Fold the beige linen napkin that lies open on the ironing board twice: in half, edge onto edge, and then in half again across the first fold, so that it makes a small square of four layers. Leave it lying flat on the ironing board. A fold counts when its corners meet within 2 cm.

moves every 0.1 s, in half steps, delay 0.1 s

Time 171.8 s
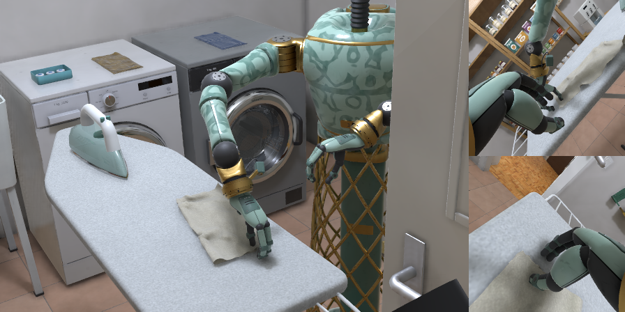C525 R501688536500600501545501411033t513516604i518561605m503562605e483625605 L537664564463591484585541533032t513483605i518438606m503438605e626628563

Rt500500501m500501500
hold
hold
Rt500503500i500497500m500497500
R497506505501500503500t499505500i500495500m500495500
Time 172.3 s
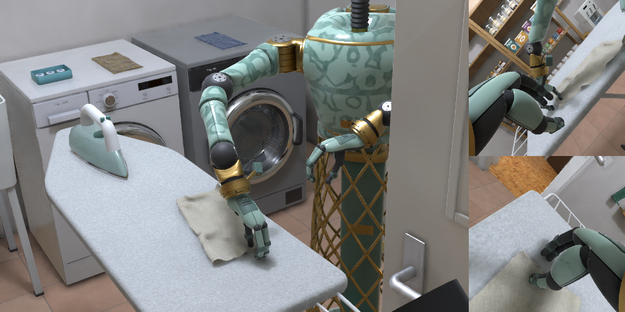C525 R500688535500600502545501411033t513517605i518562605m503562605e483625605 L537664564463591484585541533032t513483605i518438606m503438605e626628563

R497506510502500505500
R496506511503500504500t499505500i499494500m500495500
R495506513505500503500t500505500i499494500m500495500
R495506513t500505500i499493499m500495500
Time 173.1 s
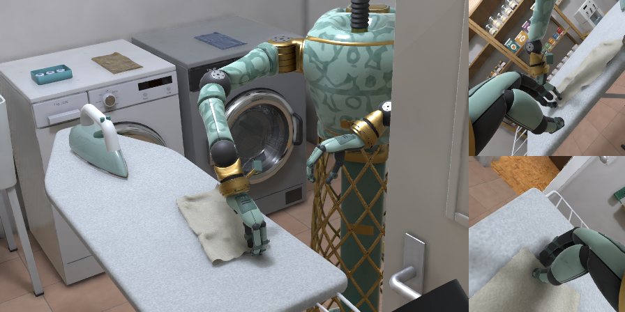C525 R499688537498600504545504411014t513526605i518556605m504551605e482623606 L537664564463591484585541533032t513483605i518438606m503438605e626628563

R498506512t500505500i500495500m500495500
R498506512t500505500i500493500m500495500
R496506511t500505500i500493500m500495500
Rt500505500i500493499m500495500
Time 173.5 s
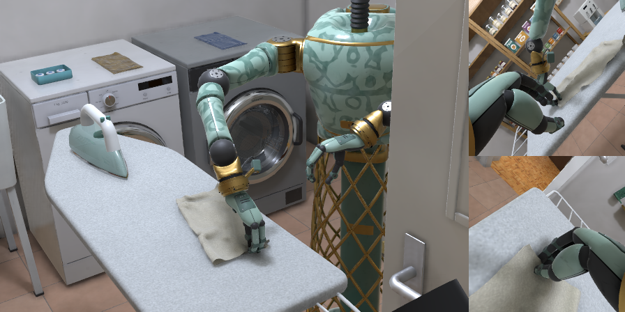C525 R499688538498600503545504411004t513532605i518552606m504546605e481623607 L537664564463591484585541533032t513483605i518438606m503438605e626628563

Rt500506500i500491499m500495500
Rt500506499i500492499m500494499
R501508507t500506499i500493499m500495499
Rt500503499i499492498
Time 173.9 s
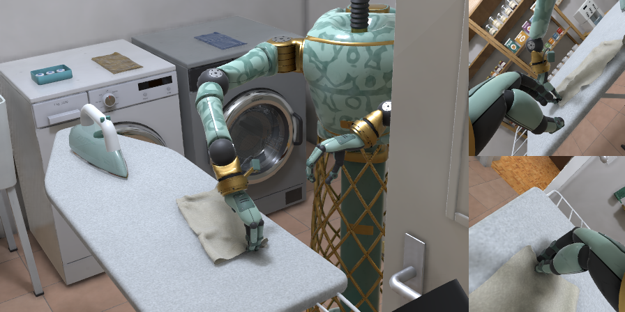C525 R498688538498600504545504411000t513535606i518546607m503542606e481623607 L537664564463591484585541533032t513483605i518438606m503438605e626628563

Rt500513496i499492497m501496498
Rt501521493i498487495m501494496
Rt502527489i498484493m501492495
hold
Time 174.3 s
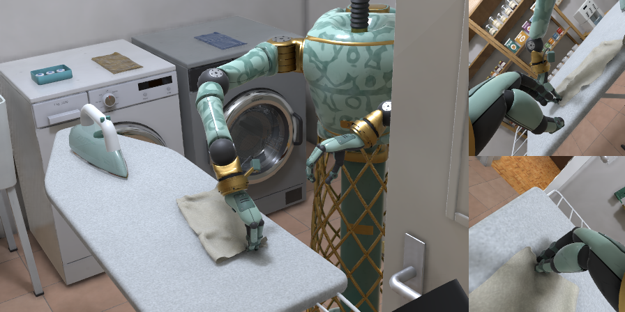C525 R498688538497600504545505411000t513536606i518546606m504541606e481623607 L537664564463591484585541533032t513483605i518438606m503438605e626628563

hold
hold
R498496504
R499484506501500498500
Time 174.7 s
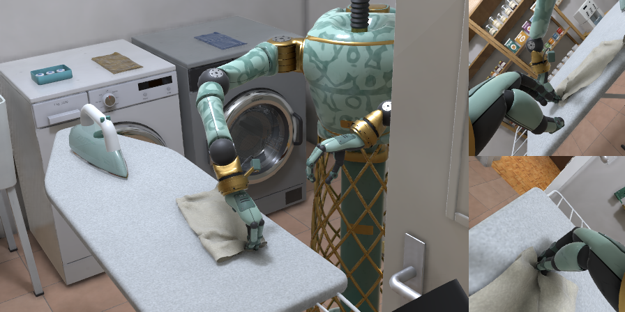C525 R498688539497600504545505411000t513538605i517546607m504536603e481623607 L537664564463591484585541533032t513483605i518438606m503438605e626627563

R499466511495502497500
R500454516491506495500
R501468514
R504488509
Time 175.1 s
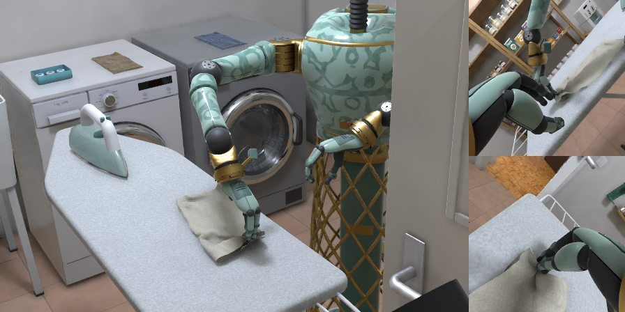C525 R497681540500600501543500410000t513539605i517546607m504536603e478618611 L536664564463591484585540533032t513483605i518438606m503438605e626627563

hold
hold
hold
hold
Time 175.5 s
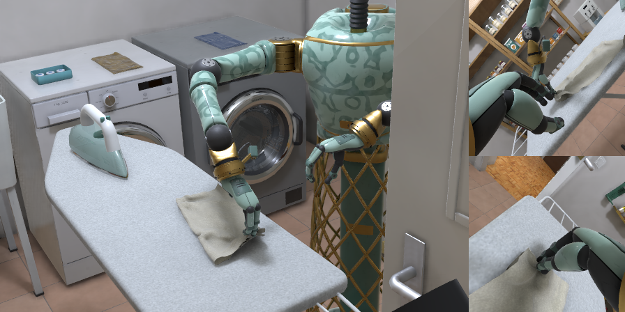C525 R498681540500600501543501410000t512539605i517546607m504536603e477617611 L537664564463591484585540533032t513483605i518438606m503438605e626628563

R503498504
R502498505
hold
hold
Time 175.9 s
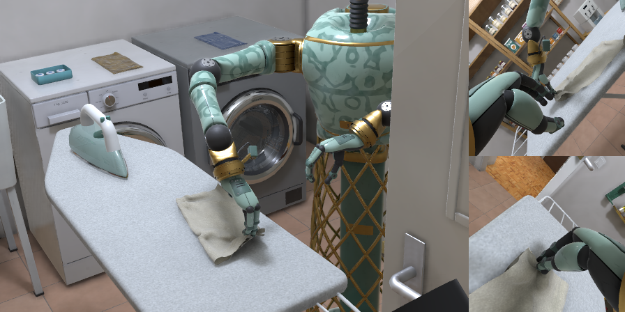C525 R497680541500600501543500410000t512539605i517546607m504536603e477617611 L537664564463591484585541533032t513483605i518438606m503438605e626627563

hold
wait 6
R499470515499514502500
R493442530499528502500
R490436543498532499500e482446541
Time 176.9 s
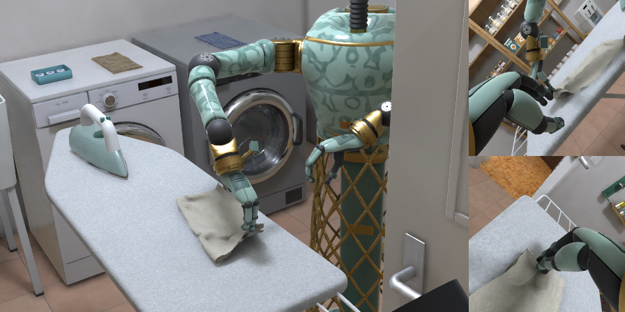C525 R497676542500600500536500407000t512539605i517546607m504536603e477615613 L536664564463591484585540533032t513483605i518438606m503438605e626628563

R488442551498534499500
R483450557500534500500
R481458560502532501500
R478470565503532499500
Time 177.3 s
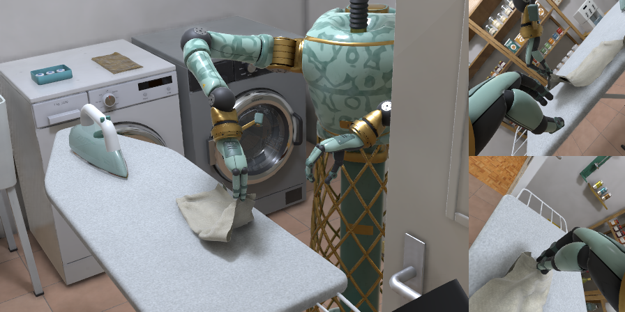C525 R493664553500600499512499401000t513539605i517546607m504536604e472603624 L537664564463591484585541533032t513483605i518438606m503438605e626628563

R477480567503530499500
R480486566502526501500
R484492558500522500500
R491498534
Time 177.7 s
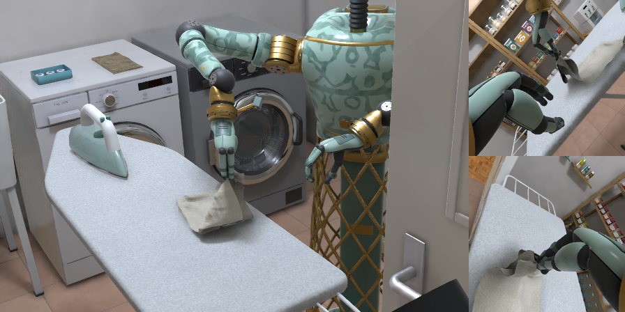C525 R488659567500600499491499400000t512539605i517546607m504536604e468602639 L536664564463591484585540533032t513483605i518438606m503438605e626628563

R498500512502504501500
hold
hold
hold
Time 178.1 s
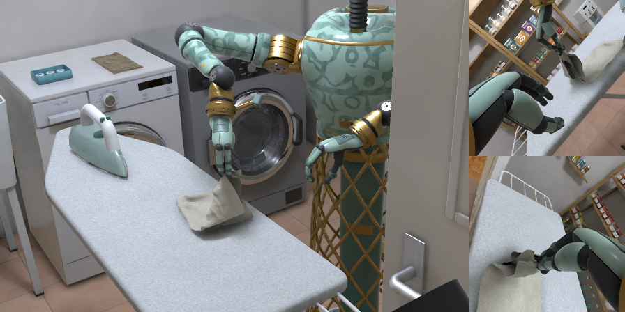C525 R487659570500600499488499401000t512539605i517546607m504536604e467604643 L536664564463591484585540533032t513483605i518438606m503438605e626627563

hold
hold
R500498504
hold
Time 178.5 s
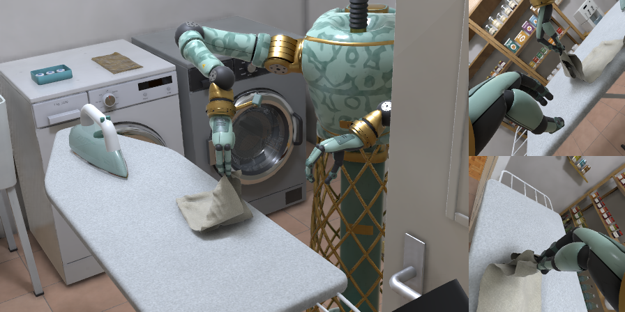C525 R486659570500600499488499401000t512539605i517546607m504536604e467604643 L536664564463591484585540533032t513483605i518438606m503438605e626627563

hold
R504500502
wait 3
R495504527502490501500
R487510550502480501500
